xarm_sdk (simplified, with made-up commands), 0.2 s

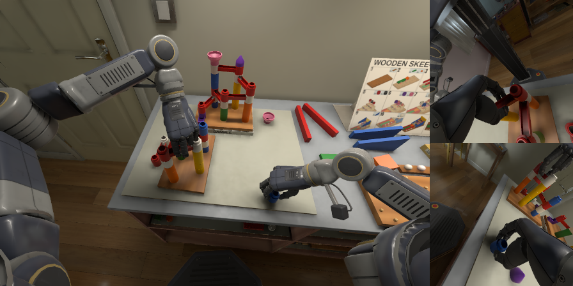R 313 -207 858, 0 0 -100, 26 97 0, 23, tips 15 29 123, 24 67 125, 6 68 124, -10 40 60, -21 40 54. L 408 78 1002, 0 -1 -100, 96 29 0, 15, tips 15 -33 123, 23 -62 124, 7 -62 124, -10 -43 56, -22 -42 51. Base. Camera 108 -5 1396, 62 -3 -78, -5 -100 0
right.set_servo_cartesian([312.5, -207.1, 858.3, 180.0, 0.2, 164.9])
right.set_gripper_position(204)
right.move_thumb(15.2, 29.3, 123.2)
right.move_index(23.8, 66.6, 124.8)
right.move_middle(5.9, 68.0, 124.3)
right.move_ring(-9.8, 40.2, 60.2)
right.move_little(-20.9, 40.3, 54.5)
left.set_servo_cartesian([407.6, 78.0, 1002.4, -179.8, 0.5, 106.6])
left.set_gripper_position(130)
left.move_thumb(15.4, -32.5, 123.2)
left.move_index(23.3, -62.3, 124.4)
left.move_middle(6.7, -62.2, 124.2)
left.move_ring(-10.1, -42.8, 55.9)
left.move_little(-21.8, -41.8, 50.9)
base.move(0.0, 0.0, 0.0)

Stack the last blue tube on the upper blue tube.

right.set_servo_cartesian([312.8, -207.1, 858.3, 180.0, 0.2, 164.9])
right.set_gripper_position(74)
right.move_thumb(17.2, 49.3, 116.7)
right.move_index(21.8, 55.6, 121.8)
right.move_middle(5.9, 58.0, 121.3)
right.move_ring(-9.8, 40.6, 58.0)
right.move_little(-20.8, 40.0, 53.1)
left.set_servo_cartesian([407.7, 78.3, 997.8, -179.8, 0.3, 106.6])
left.set_gripper_position(4)
left.move_thumb(18.4, -57.4, 113.3)
left.move_index(21.7, -50.7, 120.4)
left.move_middle(5.6, -51.4, 119.6)
left.move_ring(-10.6, -42.3, 56.4)
left.move_little(-21.4, -41.8, 50.9)
